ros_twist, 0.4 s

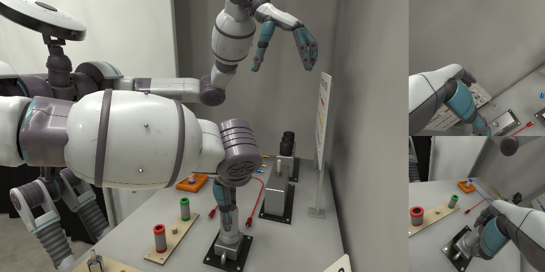R 744 -31 974, 1 1 -100, -39 92 0, 47, tips 20 25 153, 31 91 155, 5 93 155. L 818 203 1334, 0 0 -100, -100 0 0, 119, tips 22 14 152, 30 -130 154, 6 -130 154. Base. Camera 940 -489 1334, -46 84 -29, 88 47 -4

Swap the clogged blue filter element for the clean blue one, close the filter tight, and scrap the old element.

right_twist: {linear: {x: 0.006, y: -0.005, z: -0.002}, angular: {x: 0.00, y: 0.00, z: 2.04}}
right_gripper: {position: 0.047}
right_thumb: {thumb_x: 0.000, thumb_y: 0.000, thumb_z: 0.000}
right_index: {index_x: -0.003, index_y: 0.002, index_z: 0.000}
right_middle: {middle_x: 0.000, middle_y: 0.000, middle_z: 0.000}
left_twist: {linear: {x: 0.000, y: 0.000, z: 0.000}, angular: {x: 0.00, y: 0.00, z: 0.00}}
left_gripper: {position: 0.119}
left_thumb: {thumb_x: 0.000, thumb_y: 0.000, thumb_z: 0.000}
left_index: {index_x: 0.000, index_y: 0.000, index_z: 0.000}
left_middle: {middle_x: 0.000, middle_y: 0.000, middle_z: 0.000}
cmd_vel: {linear: {x: 0.000, y: 0.000}, angular: {z: 0.000}}
